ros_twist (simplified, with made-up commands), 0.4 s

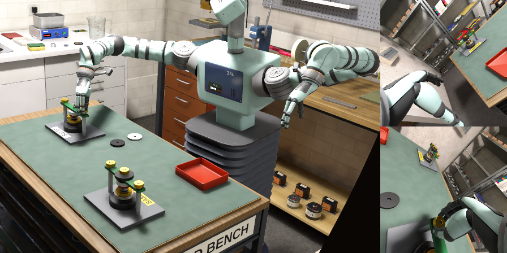R 572 -278 130, -1 0 -100, 87 49 -1, 20, tips 13 23 104, 20 57 105, 5 56 105. L 397 459 281, 0 0 -100, -100 0 0, 81, tips 13 10 103, 18 -89 104, 3 -90 105. Camera 1547 995 767, -72 -57 -40, -64 76 7

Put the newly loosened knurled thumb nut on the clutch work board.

right_twist: {linear: {x: 0.002, y: -0.001, z: 0.004}, angular: {x: 0.01, y: 0.00, z: 1.81}}
right_gripper: {position: 0.005}
right_thumb: {thumb_x: 0.000, thumb_y: 0.000, thumb_z: 0.000}
right_index: {index_x: 0.000, index_y: 0.000, index_z: 0.000}
right_middle: {middle_x: 0.000, middle_y: 0.000, middle_z: 0.000}
left_twist: {linear: {x: 0.000, y: 0.000, z: 0.000}, angular: {x: 0.00, y: 0.00, z: 0.00}}
left_gripper: {position: 0.081}
left_thumb: {thumb_x: 0.000, thumb_y: 0.000, thumb_z: 0.000}
left_index: {index_x: 0.000, index_y: 0.000, index_z: 0.000}
left_middle: {middle_x: 0.000, middle_y: 0.000, middle_z: 0.000}
